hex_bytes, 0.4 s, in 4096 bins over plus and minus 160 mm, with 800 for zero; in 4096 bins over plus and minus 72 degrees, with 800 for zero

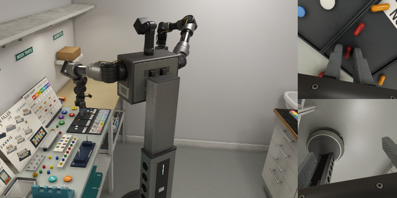R 132 644 2263, 0 100 0, 82 0 58, 110. L -486 1015 1930, 0 100 0, 48 0 -88, 18. Base. Camera 1932, 2 41 91, 100 -5 0

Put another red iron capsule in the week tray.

8008008008008008000007F8802806800800800F02800800800
